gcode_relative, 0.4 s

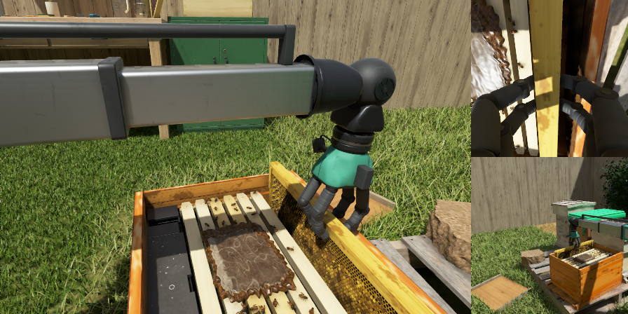R 156 -836 475, 0 9 -100, 16 -98 -9, 20, tips 19 -19 144, 18 17 146, -18 16 146, -18 -19 146. Camera -214 -612 785, 90 -14 -41, -15 -99 0

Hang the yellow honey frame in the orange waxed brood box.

G91 G1 X0.5 Y-0.1 Z-13.3 A0.1 B0.0 C0.0 S4.7
